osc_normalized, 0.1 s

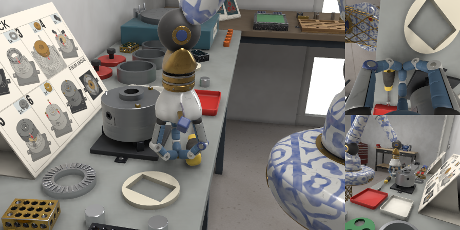R 407 93 28, 0 0 -100, 98 -20 0, 4, tips 0 -10 132, 8 5 132, -9 6 133. Base. Camera 264 733 426, 21 -88 -42, -97 -24 0

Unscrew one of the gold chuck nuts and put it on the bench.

[0.000, 0.000, -0.037, -0.001, -0.002, -0.024, 1.00, 0.000, 0.000, 0.000, 0.000, 0.000, 0.000, 0.000, 0.000, 0.000, 0.000, 0.000, 0.000]
